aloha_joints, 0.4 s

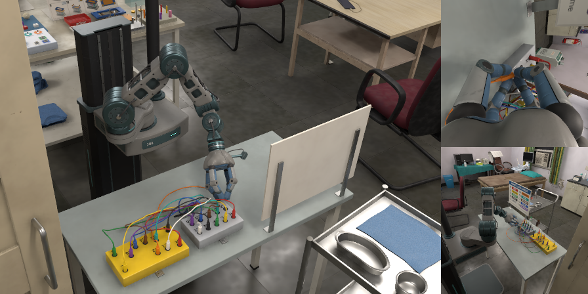R joints 52 -110 40 117 51 11 113, 565 31 59, 69 -34 -64, 10 -83 54, 12, tips 0 -21 157, 12 0 156, 0 10 157, -19 0 157. Torso joints 579. Base. Camera 1582 -889 1289, -60 53 -60, 63 77 5
[0.904, -1.921, 0.691, 2.043, 0.890, 0.189, 1.977, 0.07, 0.000, -0.021, 0.157, 0.012, 0.000, 0.156, 0.000, 0.010, 0.157, -0.019, 0.000, 0.157, 0.579, 0.000, 0.000, 0.000]

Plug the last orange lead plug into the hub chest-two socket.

[0.900, -1.931, 0.614, 2.061, 0.904, 0.237, 1.937, 0.00, 0.000, -0.012, 0.153, 0.002, 0.000, 0.151, 0.000, 0.000, 0.150, -0.007, 0.000, 0.151, 0.579, 0.000, 0.000, 0.000]
